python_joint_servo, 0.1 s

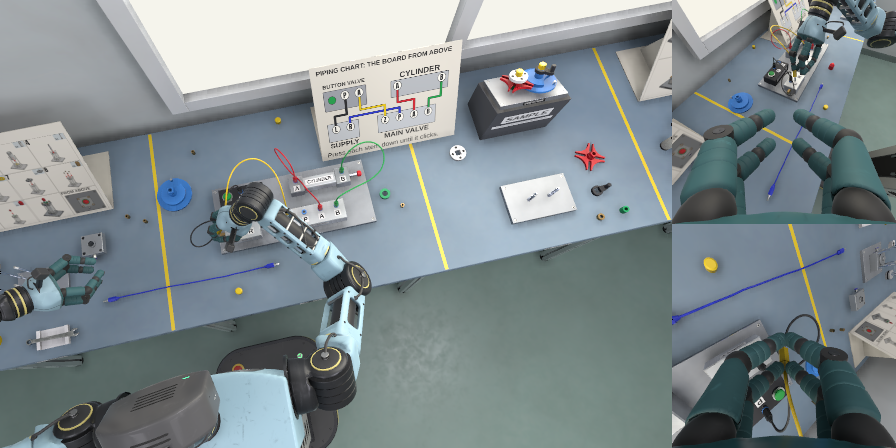R joints 43 21 -34 102 68 -97 -16, 478 -31 148, 3 54 -84, 37 77 51, 0, tips 19 -4 132, 19 7 133, -19 9 132, -19 -7 132. L joints 40 110 -34 129 146 -48 37, 402 235 290, 36 -70 -62, -89 -45 0, 18, tips 19 17 131, 19 -17 131, -19 -17 131, -19 17 131. Torso joints 673. Base. Camera 113 -252 1302, 27 -6 -96, -22 -98 0
right.servo_j([0.744, 0.373, -0.589, 1.775, 1.181, -1.697, -0.280])
right.gripper.move(0.000)
right.move_thumb(0.019, -0.004, 0.132)
right.move_index(0.019, 0.007, 0.133)
right.move_middle(-0.019, 0.009, 0.132)
right.move_ring(-0.019, -0.007, 0.132)
left.servo_j([0.707, 1.921, -0.598, 2.252, 2.549, -0.841, 0.641])
left.gripper.move(0.018)
left.move_thumb(0.019, 0.017, 0.131)
left.move_index(0.019, -0.017, 0.131)
left.move_middle(-0.019, -0.017, 0.131)
left.move_ring(-0.019, 0.017, 0.131)
torso.move(0.673)
base.move(0.000, 0.000, 0.000)

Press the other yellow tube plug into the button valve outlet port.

right.servo_j([0.791, 0.467, -0.643, 1.814, 1.076, -1.640, -0.557])
right.move_thumb(0.019, 0.006, 0.127)
right.move_index(0.019, -0.008, 0.125)
right.move_middle(-0.019, -0.007, 0.125)
right.move_ring(-0.019, 0.007, 0.126)
left.gripper.move(0.017)
left.move_thumb(0.019, 0.018, 0.131)
left.move_index(0.019, -0.016, 0.131)
